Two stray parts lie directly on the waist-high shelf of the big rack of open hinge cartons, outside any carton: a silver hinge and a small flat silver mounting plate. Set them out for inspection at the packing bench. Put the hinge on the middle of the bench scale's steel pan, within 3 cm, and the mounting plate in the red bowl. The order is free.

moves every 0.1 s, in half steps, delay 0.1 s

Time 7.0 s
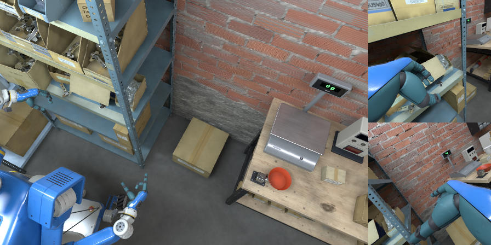C565 R465833326469522592594490534072t515488623i516605624m506544580e381836244 L350819417548586482437519424034t515478624i521429625m504429625e266839368

Rm500500495
Re507484481
Re518460450
Re527442434
Re533436434
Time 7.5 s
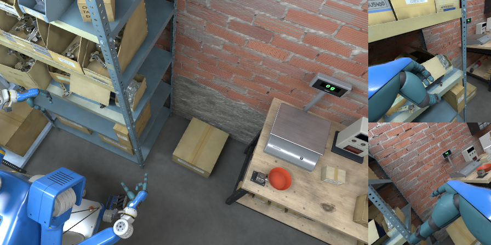C565 R465833326468522592593490534072t515488623i516605624m506544574e383832239 L350819417548586482437519424034t515478624i521429625m504429625e266839368

Re536436441
Re537438449
Re537442457
R495500505t500511501i500484500e531456471 L498500502
R489504516498500500500i500483499 L497504506504500503500
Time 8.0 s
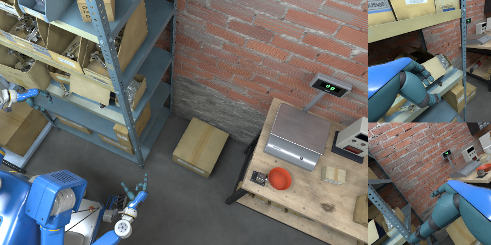C565 R465833326469522592594490534071t515488623i516605624m506544574e392816224 L350819417548586482437519424034t515478624i521429625m504429625e266839368

R480508535496502499500t500513501i500485496 L496510513505502507500
R468516558492502499500t500510497i500486483e520504501 L494516521507504509500
R459524578490502498500t500511491i500488485 L493524529510504512500
R453526590490504498500t501513483i501490488 L492530535514504516500
R448528595490504500500t500510485i501491496 L492536539515506519500
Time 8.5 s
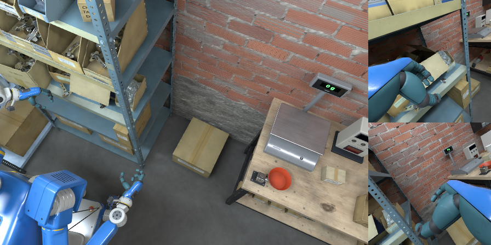C565 R457838340470527592594492533037t516508620i516577609m506544574e399814223 L349824422541590486434519427034t515478624i521429625m504429625e265837369

R448528595490504500500t501511490i501494499e701454525 L491536541515506519500
R451530591488504500500t501511496i501495500e690482564 L493536541515506519500
R453532590486504498500t500502500i500498500e648522589 L493536541515506521500
R451532591486504498500t500505498i501492497m500500498e605556602 L491538541515506521500
R448530593486504498500t500501499i500499500m500499500e571578611 L487538540515504519500
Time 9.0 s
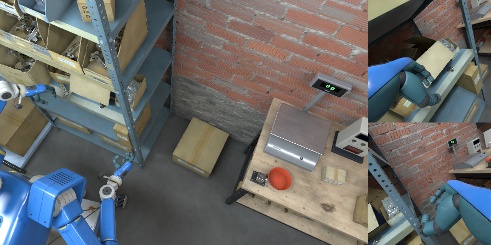C565 R444846365473536589595494531020t517521607i517569608m506544574e442810233 L346834434523597497427515433034t515478624i521429625m504429625e264834372

R448528593486504500500e542586614 L485536540515504519500
R449528591488504500500t500502499i500499500m500500501 L485536540515506519500
R449528591488504498500t500508498i501492497m500500497 L487536540515506519500
R446528593488504498500t500501500i500499500m500501500 L489538541515506519500
R448528593488502500500t500500501i499504501m500500501e463580614 L492538539515506519500
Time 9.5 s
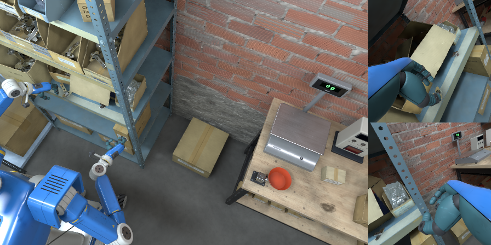C565 R431855390478546586596496527011t517527605i518563606m506543573e451832263 L343845446506599509421510439034t515478624i521429625m504429625e264831376

R448528595488502500500i499506502 L492538539517506519500
R446526595488502500500 L489536541517506519500
R446526593488504498500 L487536540515506519500
R449528591488504498500 L490536537514506516500
R449528591488504500500 L493532533514506514500
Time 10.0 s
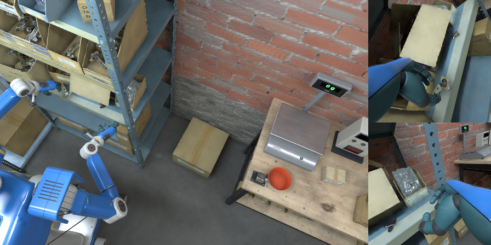C565 R417864415480555581597499524015t517526606i517568607m506543574e440849293 L340855457490597523417504445034t515478624i521429625m504429625e266829379

R454524582490502500500 L492526527512504514500
R463520565492502499500 L492520521510502512500
R477512543494502499500 L496512513507502507500
R486504522 L499506506503502505500
R495500507
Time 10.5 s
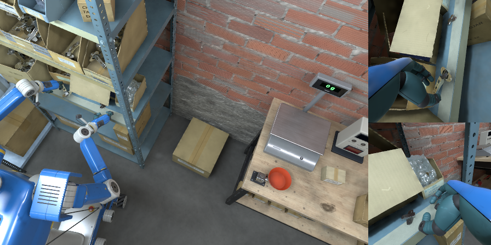C565 R408870433483562577597500522015t517526606i517568607m506543574e429852315 L338862464481593531415500448034t515478624i521429625m504429625e268829380

R498498500 L500496498502500500500
hold
hold
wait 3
R503494496 L499494496
hold
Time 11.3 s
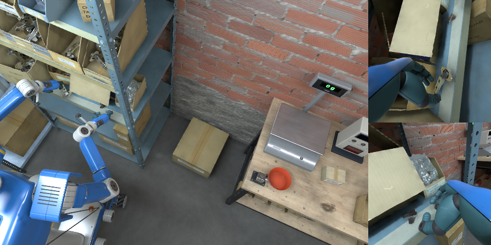C565 R407871434482562577597500522015t517526606i517568607m506543574e428852317 L338862465481593532415500448034t515478624i521429625m504429625e268829380

R501496496
hold
hold
L507510507506498499500
L515524517512496498500
